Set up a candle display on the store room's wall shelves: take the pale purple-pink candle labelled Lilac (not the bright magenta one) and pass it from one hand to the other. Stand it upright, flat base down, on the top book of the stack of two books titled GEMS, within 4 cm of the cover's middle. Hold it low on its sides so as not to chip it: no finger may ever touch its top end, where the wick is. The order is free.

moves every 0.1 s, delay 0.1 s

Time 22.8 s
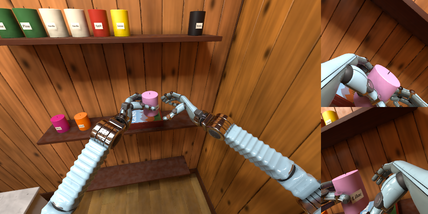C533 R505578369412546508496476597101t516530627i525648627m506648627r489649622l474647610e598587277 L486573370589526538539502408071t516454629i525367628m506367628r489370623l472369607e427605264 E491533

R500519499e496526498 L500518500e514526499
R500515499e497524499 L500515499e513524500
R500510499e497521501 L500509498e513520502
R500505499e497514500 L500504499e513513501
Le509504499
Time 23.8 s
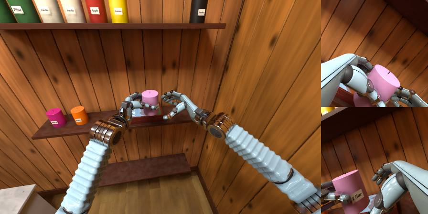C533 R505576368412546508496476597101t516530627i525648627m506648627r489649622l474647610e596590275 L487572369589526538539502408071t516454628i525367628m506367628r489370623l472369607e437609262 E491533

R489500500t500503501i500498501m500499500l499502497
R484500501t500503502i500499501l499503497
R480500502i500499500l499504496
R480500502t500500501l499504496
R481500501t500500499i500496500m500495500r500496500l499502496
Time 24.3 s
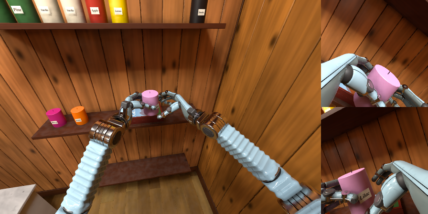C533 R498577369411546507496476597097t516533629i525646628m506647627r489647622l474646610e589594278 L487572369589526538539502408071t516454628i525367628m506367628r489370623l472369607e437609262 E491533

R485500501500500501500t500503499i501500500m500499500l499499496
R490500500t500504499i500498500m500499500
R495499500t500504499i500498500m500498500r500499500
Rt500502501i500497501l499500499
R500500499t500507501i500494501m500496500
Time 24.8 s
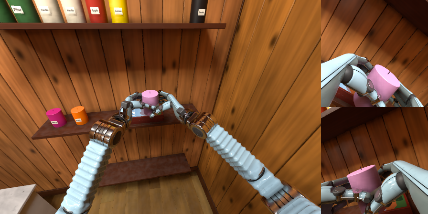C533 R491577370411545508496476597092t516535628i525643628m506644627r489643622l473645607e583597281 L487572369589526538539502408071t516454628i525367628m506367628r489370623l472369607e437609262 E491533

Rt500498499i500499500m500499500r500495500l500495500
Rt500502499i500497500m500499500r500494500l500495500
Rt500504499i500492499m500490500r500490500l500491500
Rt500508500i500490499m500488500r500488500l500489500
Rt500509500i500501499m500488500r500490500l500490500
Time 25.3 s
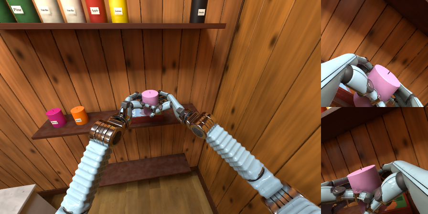C533 R491577370411545508496476597082t516539628i525637628m506638627r489636622l473638606e582597281 L487572369589526538539502408071t516454628i525367628m506367628r489370623l472369607e437609262 E491533

Rt500501500i500499500m500501500r500498500l500498500
Rt500505501i500494501m501500500
Rt500510501i499488501m500497500
Rt500512501i499487501m500495500
Rt500513501i499486501m500493500r500499500l500499500
Ri499486500r500498500l500498500
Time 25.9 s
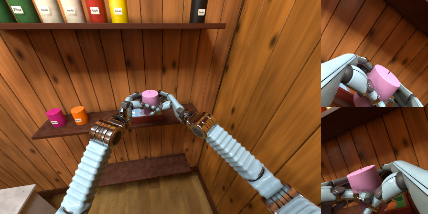C533 R491577370411545508496476597070t516547629i525635628m507632627r489628622l473631607e582597281 L487572369589526538539502408071t516454628i525367628m506367628r489370623l472369607e437609262 E491533

hold
Ri499485500m500493499
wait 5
Lt501494500i500506500m500503500r500501500
Lt499500500i500500501m500501500r500500501
Lt500502500i500498500m500498500r500498500l500498500
Lt500503500i500496500m500496500r500496500l500495500
Lt501508499i500492499m500490500r500488500l500486500
L500500500t501509499i500492500m500489500r500488499
Lt501506499i500495500m500493500r500493499
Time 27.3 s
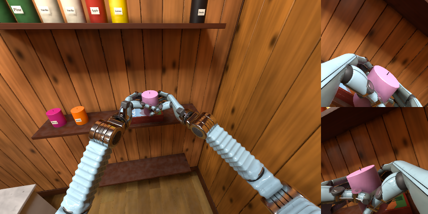C533 R491577370411545508496476597069t515547629i525634627m506631627r489627622l472630607e582597281 L487571369589526538539502408081t516460628i525362628m506362628r488364623l472362607e437609262 E491533

R500498499 Lt500502499m500499499l501498500
L496500497t500503502i500496500m500497500r500495500l501495500e493499499
R500498499t502511500m500494500 L490500494t500501501l501496501e484499497
R498500503 L480500490t500505499m500497500l501499501
R496503510500502500500 L471500486l500499500
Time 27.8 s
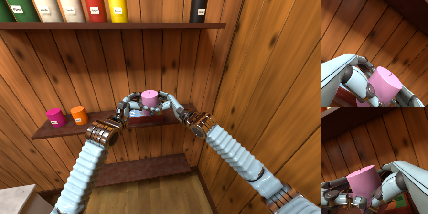C533 R491577369411545508496476597070t515547629i525634627m506631627r489627622l472630607e582597281 L485571368589526538539502408097t516467629i525354628m506353628r488353623l473350606e433609262 E491533

R493507519500504500500 L468500484t500510498i500492499m500492499r500492500l499494496
R490511528501505500500 L468500483
R488513536501506500500 L473499485
R487516542500508500500 L482499489i500498500
R486517544500509500500 L490500493t500501499
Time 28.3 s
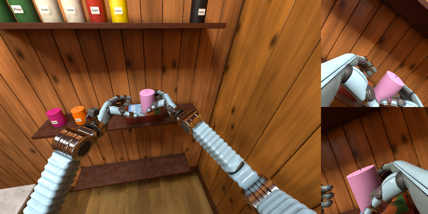C533 R486582385412545515504475597070t516546628i525634627m506631627r489627622l472630607e572599286 L467571359589526538539502408108t516477627i525345627m506345627r488344623l472344603e421609252 E491533

R485518545500509500500
R485518544500509500500
R485517543500509500500 L500500500
R487519537501508499500 Lt500502500
R490522527501506499500
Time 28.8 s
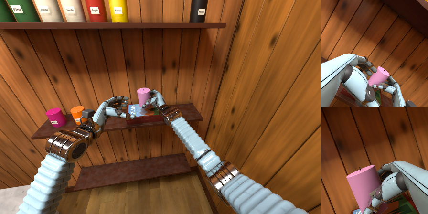C533 R479592408415545527517476596070t516546628i525634627m506631627r489627622l472630607e548596296 L466571358589526538539502408108t516475627i525345627m506345627r488344623l472344603e418609250 E491533

R494524517500504500500 L500499499
R497523510
R499519505
R499513502
R500508501
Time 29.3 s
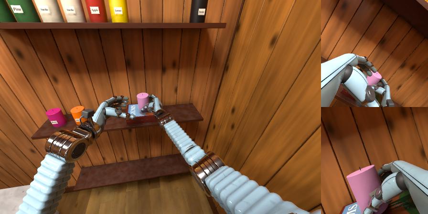C533 R475605418416545531522475594070t516546628i525634627m506631627r489627622l472630607e535591300 L466571358589526538539502408108t516477627i525345627m506345627r488344623l472344603e418609250 E491533

R501507500
R501505499
R500502499
hold
hold
hold
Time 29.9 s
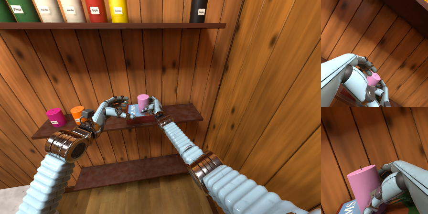C533 R475608419417545532523475594070t516546629i525634627m506631627r489627622l472630607e534590301 L466571358589526538539502408108t516477627i525345627m506345627r488344623l472344603e418609250 E491533

hold
L500500500
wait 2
Rt501508500i500489501m500496500 L500500500
Rt500503500i500496500m500498500
Rt500499500i500501500m500501500r500501500l500501500
Rt500497500i499503500m500503500r500504500l500504500
Rt500495500i499504500m500505500r500506500l500505500
Rt500490499i500508500m500511500r500513500l501511501
Rt500490498i500506500r500512500
Rt500495499i500502500m500505500r500509500
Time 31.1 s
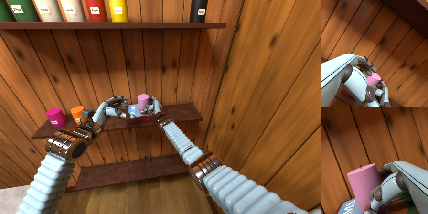C533 R475609418417545532522476594088t517538628i525643627m506641627r489638622l473640607e534590300 L466571358589526538539502408108t516477627i525345627m506345627r488344623l472344603e418609250 E491533

R502498499t499497500i500504500m500505500r500508500l499510499
R509496495t499497502l499509499
R516495490t500499500l500505499
R522492485t500496499
R527490480t500493498i500505500m500505500r500505500l501501500
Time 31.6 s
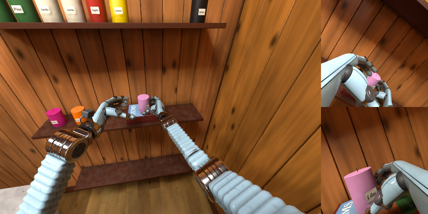C533 R479607416417545532523476594098t516532629i525647628m507647627r489648623l472651606e538594298 L466571358589526538539502408108t516477627i525345627m506345627r488344623l472344603e418609250 E491533

R528489473t500490499i500508500m500508500r500508500l500503498e540518480
R528487467t500492498l500503498
R526487465t500496499l499503497 L500500499
R523488466
R517491474
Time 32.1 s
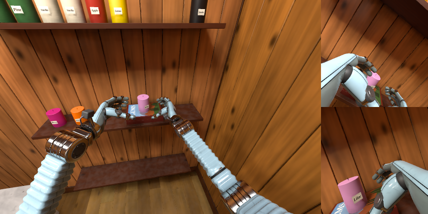C533 R495600399417545533523475594108t516522627i525655627m507655627r489656623l473654605e557604285 L466572358589526538539502408108t516477627i525345627m506345627r488344623l472344603e418609250 E491533

R511494483
R506497492
hold
hold
hold
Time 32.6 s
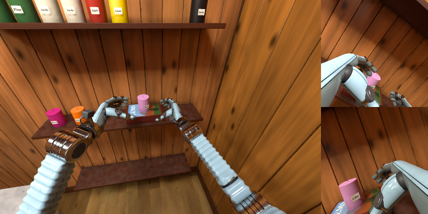C533 R500598393417545532523475594108t516523627i525655627m507655627r489656623l473652606e565607279 L466572358589526538539502408108t516477627i525345627m506345627r488344623l472344603e418609250 E491533

R500499500
hold
R500499501
hold
hold
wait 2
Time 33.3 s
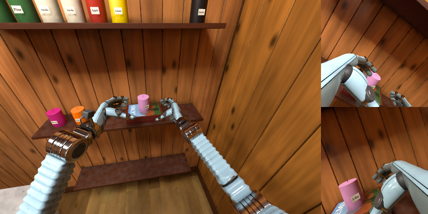C533 R500598393417545532523475594108t516523627i525655627m507655627r489656623l473652606e565607279 L466572358589526538539502408108t516477627i525345627m506345627r488344623l472344603e418609250 E491533

hold
hold
hold
hold
hold
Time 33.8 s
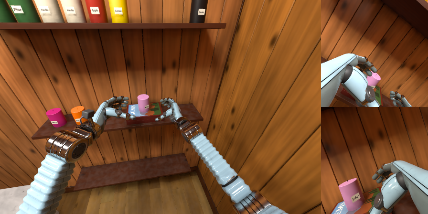C533 R500598393417545532523475594108t516523627i525655627m507655627r489656623l473652606e565607279 L466572358589526538539502408108t516477627i525345627m506345627r488344623l472344603e418609250 E491533

hold
hold
hold
hold
hold
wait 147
done
